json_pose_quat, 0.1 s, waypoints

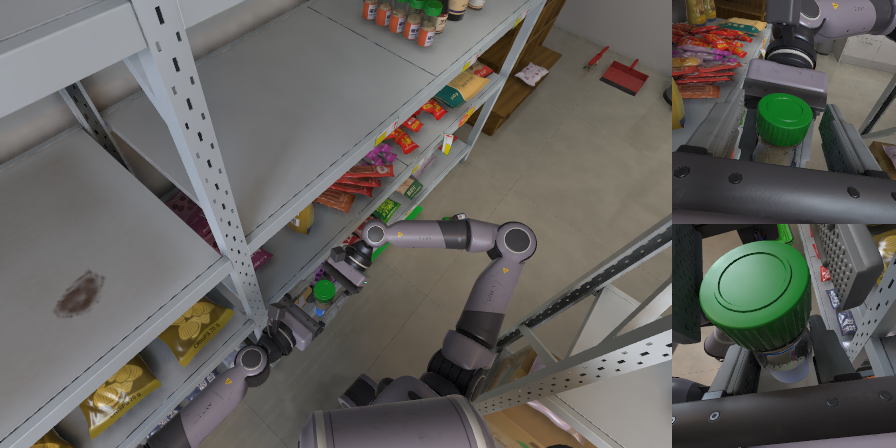R 357 -190 183, 1 84 -54, 100 -2 -1, 46. L 357 -199 255, 3 -99 -14, -100 -3 0, 71. Camera 162 53 1023, 32 -44 -84, -75 -65 6
{"right": {"position": [0.357, -0.190, 0.183], "rotation": [0.339, -0.628, -0.612, -0.341], "gripper": 0.046}, "left": {"position": [0.357, -0.199, 0.255], "rotation": [0.457, 0.542, -0.524, 0.472], "gripper": 0.071}}

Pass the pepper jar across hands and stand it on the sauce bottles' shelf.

{"right": {"position": [0.357, -0.191, 0.184], "rotation": [0.334, -0.630, -0.613, -0.340], "gripper": 0.036}, "left": {"rotation": [0.458, 0.542, -0.523, 0.472], "gripper": 0.080}}
